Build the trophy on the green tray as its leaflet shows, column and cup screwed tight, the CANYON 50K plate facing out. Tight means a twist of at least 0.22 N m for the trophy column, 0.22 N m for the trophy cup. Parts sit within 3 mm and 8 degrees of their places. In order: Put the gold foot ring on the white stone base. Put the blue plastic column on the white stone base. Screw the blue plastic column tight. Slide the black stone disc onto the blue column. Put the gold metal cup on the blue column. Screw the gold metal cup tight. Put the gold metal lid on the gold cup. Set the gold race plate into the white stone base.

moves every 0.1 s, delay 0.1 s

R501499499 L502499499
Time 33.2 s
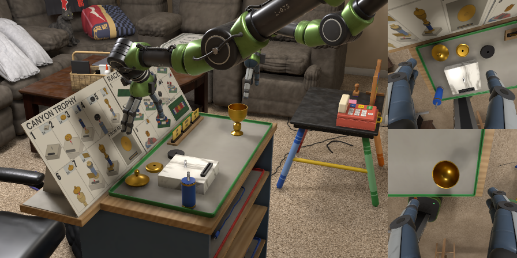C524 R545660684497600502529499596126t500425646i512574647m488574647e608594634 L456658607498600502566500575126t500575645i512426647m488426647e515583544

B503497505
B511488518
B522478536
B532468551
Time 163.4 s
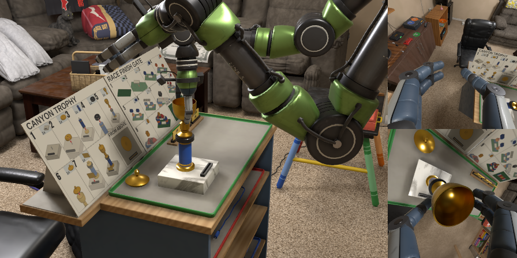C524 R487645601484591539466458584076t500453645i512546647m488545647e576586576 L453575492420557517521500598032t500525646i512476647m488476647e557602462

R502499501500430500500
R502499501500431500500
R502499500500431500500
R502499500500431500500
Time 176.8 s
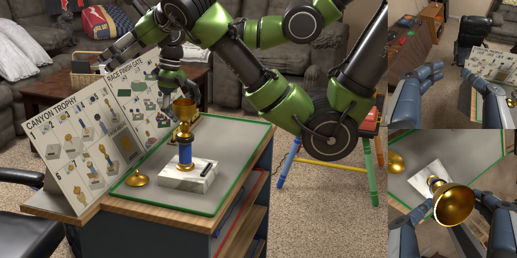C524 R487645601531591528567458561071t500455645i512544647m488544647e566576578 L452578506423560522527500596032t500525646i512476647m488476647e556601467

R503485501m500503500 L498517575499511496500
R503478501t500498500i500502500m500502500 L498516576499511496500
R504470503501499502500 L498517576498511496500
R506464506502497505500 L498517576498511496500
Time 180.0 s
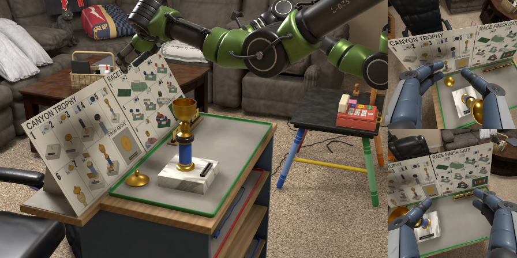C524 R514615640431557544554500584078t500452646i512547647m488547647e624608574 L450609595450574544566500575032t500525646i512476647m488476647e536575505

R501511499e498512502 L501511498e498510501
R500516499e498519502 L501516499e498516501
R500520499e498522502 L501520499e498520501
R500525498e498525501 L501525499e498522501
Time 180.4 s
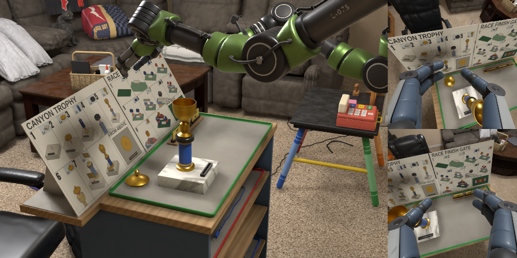C524 R514619640431557544554500584078t500452646i512547647m488547647e624611574 L450613595450574544566500575032t500525646i512476647m488476647e536578505

R501529498e499526500 L501530499e499524501
R501530498e500526500 L501531498e499524501
R501528499e499526501 L501528498e498524501
R501527499e499526501 L502527498e498524501
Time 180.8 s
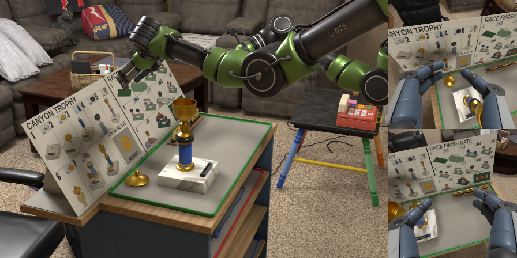C524 R514630640431557544554500584078t500452646i512547647m488547647e624622574 L450624595450574544566500575032t500525646i512476647m488476647e536589505

R501524499e498526502 L501524499e498524501
R501526499e498526501 L501526499e498524501
R501525499e498526502 L501524499e498524501
R501526499e498526501 L501526499e498524501
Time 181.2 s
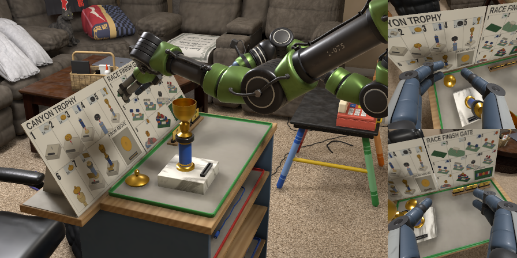C524 R514638640431557544554500584078t500452646i512547647m488547647e624629574 L450632595450574544566500575032t500525646i512476647m488476647e536596505

R501524499e498526502 L501524499e498524501
R501525499e498526501 L501525498e498524501
R501524499e498526501 L501524498e498524501
R501526499e499526501 L501526498e498524500
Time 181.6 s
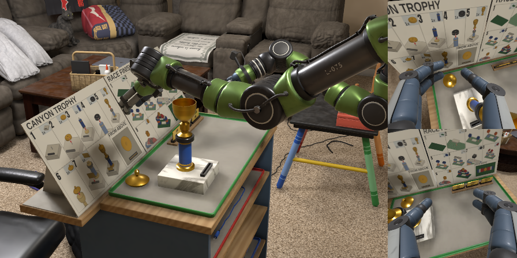C524 R514647640431557544554500584078t500452646i512547647m488547647e624638574 L450641595450574544566500575032t500525646i512476647m488476647e536605505

R501525499e498526501 L501525499e498524501
R501526499e498526501 L501526499e498524501
R500525499e498526501 L501525499e498524501
R500526499e498526501 L501526499e499524501
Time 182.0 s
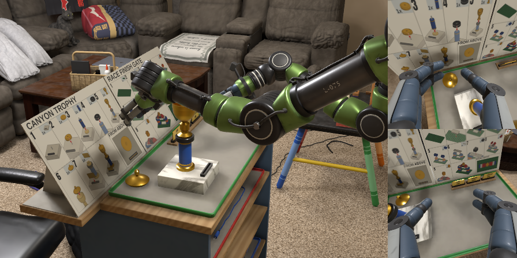C524 R514657640431557544554500584078t500452646i512547647m488547647e624649574 L450652595450574544566500575032t500525646i512476647m488476647e536616505

R500524498e498526501 L501524499e499524501
R501525498e499526501 L501524499e499524501
R501524499e499526501 L501524499e498524501
R501525499e498526501 L501525498e498524501
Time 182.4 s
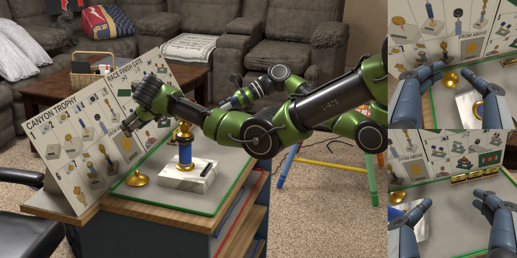C524 R514666640431557544554500584078t500452646i512547647m488547647e624658574 L450660595450574544566500575032t500525646i512476647m488476647e536625505

R501524499e498526502 L501525498e498524500
R501525499e498526501 L501525498e499524500
R501525499e498526501 L501525499e499524501
R501525499e498526501 L501525499e499524501
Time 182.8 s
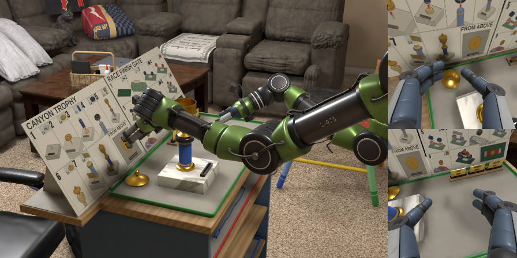C524 R514675640431557544554500584078t500452646i512547647m488547647e624667574 L450669595450574544566500575032t500525646i512476647m488476647e536634505

R501525499e498526501 L501525499e498524501
R500525499e498526501 L501525499e498524501
R500524499e498526502 L501523499e498524501
R500520499e497526502 L501520499e498524501
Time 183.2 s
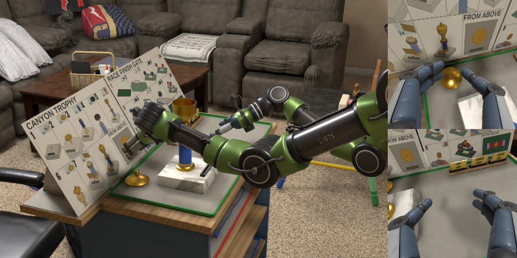C524 R514684640431557544554500584078t500452646i512547647m488547647e624676574 L450679595450574544566500575032t500525646i512476647m488476647e536643505

R501515499e497522502 L501515499e498520501
R501509499e498514502 L501510499e498513501
hold
hold
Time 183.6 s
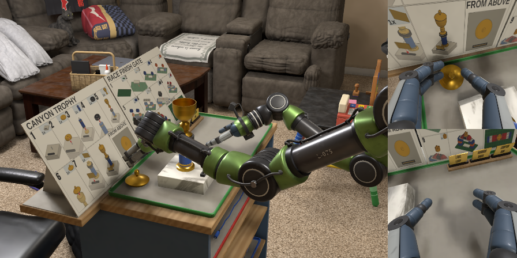C524 R514689640431557544554500584078t500452646i512547647m488547647e623682574 L450684595450574544566500575032t500525646i512476647m488476647e535649505

hold
Rt500504500i500496500m500496500 L501503498
Rt500512500i500488500m500489500 L501506498
Ri500488500m500489500 L502512498500501500500
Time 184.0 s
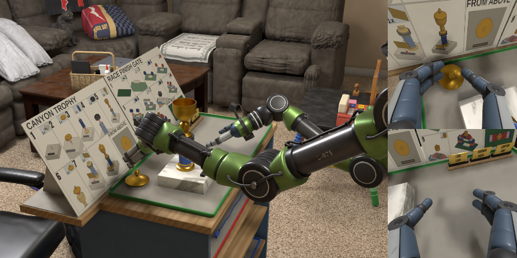C524 R514690640431557544554500584071t500455646i512544647m488543647e624682574 L450685595450574544566500575032t500525646i512476647m488476647e536649505

Rt500512500i500488500m500488500 L502516499
Rt500512500i500488500m500488500 L502520499
Rt500512500i500488500m500488500 L502520499
Rt500512500i500488500m500487500 L502517498
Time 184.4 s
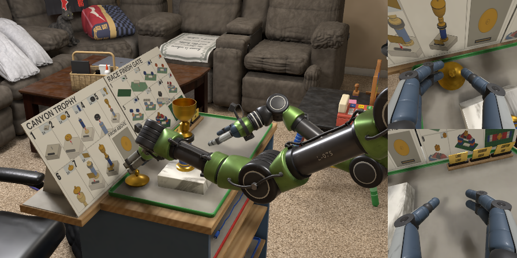C524 R514690640431557544554500584046t500468646i512531647m488531647e624682574 L450690595450574545567500575032t500525646i512476647m488476647e536650505

Rt500504499i500497499m500497499 L502513499
Rt500514495i500489497m500489497 L501508499
Rt500502500i500498500m500498500 L501504499
Rt500512497i500490498m500490498
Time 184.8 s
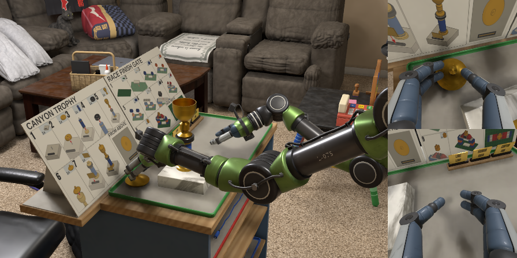C524 R514690640431557544554500584024t500480644i512521645m488521646e624682574 L450695595450574545567500575032t500525646i512476647m488476647e536650505

Rt500498502i500500501m500500501
Rt500506499i500495499m500495499
Rt500495502i500502501m500502501
Ri500502501
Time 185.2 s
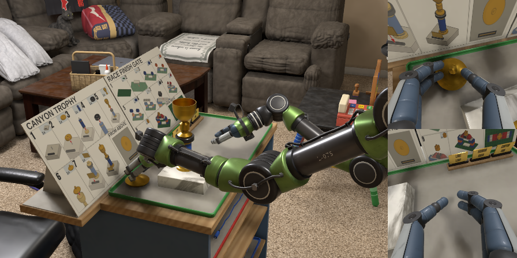C524 R514690640431557544554500584015t500484644i512517645m488517646e624682574 L450695595450574545567500575032t500525646i512476647m488476647e536650504

hold
hold
hold
Lt500495500i500505500m500505500
hold
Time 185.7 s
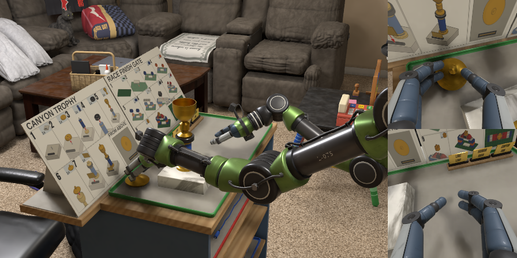C524 R514690640431557544554500584022t500480645i512519646m488519646e624682574 L450695595450574545567500575032t500525646i512476647m488476647e536650505

Lt500494500i500505500m500505500
Lt500494500i500505500m500505500
Lt500495500i500505500m500505500
Lt500499500i500505500m500506500
